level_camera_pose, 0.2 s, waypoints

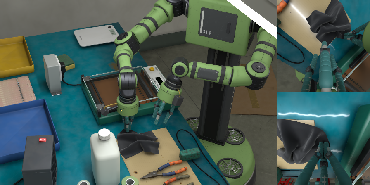R -21 1201 1354, 0 100 0, -81 0 58, 2. L 101 1150 1352, -30 93 -20, -95 -32 -5, 43. Camera 1974, 1 60 80, 100 -2 0
R495800589500600500419500558002 L525788588470593480405468495043

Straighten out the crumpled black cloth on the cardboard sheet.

R494799588504600497415505553000 L524788588473595483404472494043
